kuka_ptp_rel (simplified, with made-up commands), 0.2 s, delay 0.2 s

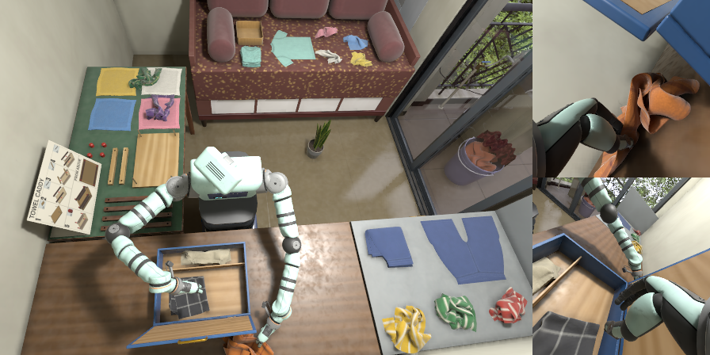R joints 91 73 -59 99 138 -78 -7, 538 -170 232, 0 0 -100, 27 96 0, 29, tips 12 19 104, 18 60 106, 3 60 105. L joints 77 29 -55 37 118 -26 -43, 775 97 28, 35 -28 -90, -70 56 -44, 0, tips 11 -30 105, 14 -42 105, 2 -41 107. Torso joints 161. Base. Camera 704 -2 1580, -44 13 -89, 11 99 9

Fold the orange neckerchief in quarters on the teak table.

R: PTP_REL {A1 -0.47, A2 1.03, A3 -0.03, A4 1.29, A5 -1.13, A6 2.94, A7 3.49}
R: GRIP(40.6)
R: SET_thumb({thumb_x 0.0, thumb_y -1.0, thumb_z 0.0})
R: SET_middle({middle_x 0.0, middle_y 1.0, middle_z 0.0})
L: PTP_REL {A1 -0.99, A2 6.26, A3 -2.36, A4 7.81, A5 -2.11, A6 0.45, A7 5.68}
